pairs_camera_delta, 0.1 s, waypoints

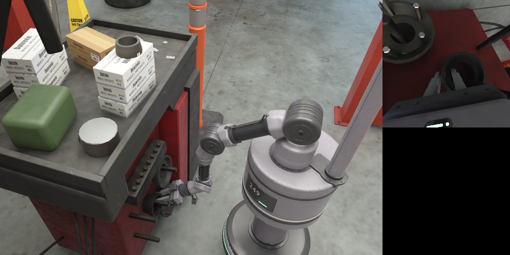R -170 350 1536, -86 33 38, -8 65 -75, 32. Camera 1686, 1 -72 -69

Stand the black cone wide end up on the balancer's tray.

position x=+1 y=+0 z=+0 grip=-32
